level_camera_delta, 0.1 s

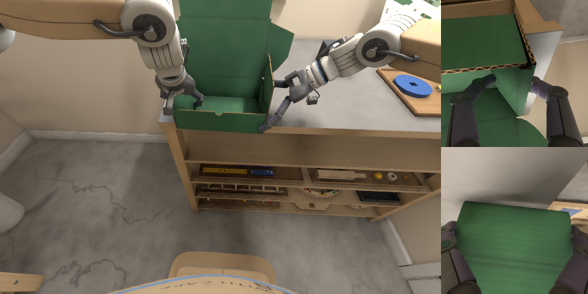R 115 358 428, -71 69 11, -8 8 -99, 126, tips 0 -89 135, 0 87 137. L -113 352 442, -5 88 47, -99 -9 7, 37, tips 0 16 146, 0 -37 147. Base. Head 3 52. Camera 389, 0 79 61, 100 0 0

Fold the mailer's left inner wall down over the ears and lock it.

R500502500500500500500t500511506i500482508 L499500500500500489466t500485492i500528493 B500500500
